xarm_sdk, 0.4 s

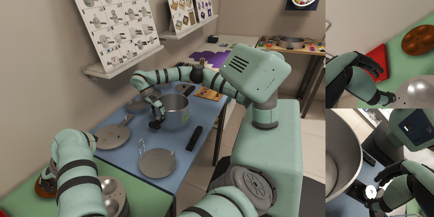R 533 -126 126, -1 1 -100, -97 23 1, 37, tips 12 15 105, 20 64 106, 5 64 105. L 539 388 216, 0 0 -100, -91 -42 0, 44, tips 12 -11 105, 17 -67 105, 3 -68 105. Base. Camera 115 512 685, 43 -71 -56, -87 -49 -5
right.set_servo_cartesian([533.2, -126.3, 126.2, 179.3, 0.5, -103.5])
right.set_gripper_position(386)
right.move_thumb(12.5, 14.9, 104.8)
right.move_index(20.0, 63.8, 105.8)
right.move_middle(5.0, 64.4, 105.3)
left.set_servo_cartesian([539.0, 388.3, 216.1, -179.7, 0.1, -65.0])
left.set_gripper_position(464)
left.move_thumb(12.1, -10.8, 104.8)
left.move_index(17.5, -67.3, 105.3)
left.move_middle(3.2, -67.5, 105.3)
base.move(0.0, 0.0, 0.0)

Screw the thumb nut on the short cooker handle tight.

right.set_servo_cartesian([534.8, -125.9, 127.2, 180.2, 0.2, -53.4])
right.set_gripper_position(384)
right.move_thumb(12.6, 14.7, 104.8)
right.move_index(20.0, 63.9, 105.8)
right.move_middle(5.0, 64.5, 105.2)
left.set_servo_cartesian([538.9, 388.7, 216.0, -179.7, 0.1, -65.0])
left.set_gripper_position(463)
left.move_thumb(12.2, -10.9, 104.8)
left.move_index(17.4, -66.6, 105.3)
left.move_middle(3.2, -67.6, 105.3)
